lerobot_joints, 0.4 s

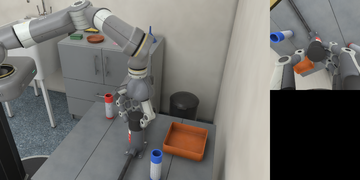R joints -23 74 -86 85 40 106 138, 642 -218 152, 0 0 -100, -60 80 0, 51, tips 0 -34 175, 30 29 176, 0 40 178, -30 29 176. Torso joints 762. Camera 632 -916 696, 0 85 -52, 100 0 0
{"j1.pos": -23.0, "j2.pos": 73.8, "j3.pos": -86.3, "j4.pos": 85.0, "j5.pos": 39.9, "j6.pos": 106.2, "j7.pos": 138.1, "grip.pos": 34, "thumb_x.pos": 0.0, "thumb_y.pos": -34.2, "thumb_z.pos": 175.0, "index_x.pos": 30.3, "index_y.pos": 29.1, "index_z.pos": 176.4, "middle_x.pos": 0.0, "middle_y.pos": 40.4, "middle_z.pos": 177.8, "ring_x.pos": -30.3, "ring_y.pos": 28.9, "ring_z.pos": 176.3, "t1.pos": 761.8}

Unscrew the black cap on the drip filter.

{"j1.pos": -22.4, "j2.pos": 67.2, "j3.pos": -79.2, "j4.pos": 85.0, "j5.pos": 36.0, "j6.pos": 98.4, "j7.pos": 111.6, "grip.pos": 23, "thumb_x.pos": 0.0, "thumb_y.pos": -6.7, "thumb_z.pos": 165.7, "index_x.pos": 30.3, "index_y.pos": 18.2, "index_z.pos": 174.1, "middle_x.pos": 0.0, "middle_y.pos": 16.6, "middle_z.pos": 172.8, "ring_x.pos": -30.3, "ring_y.pos": 18.2, "ring_z.pos": 174.1, "t1.pos": 761.9}
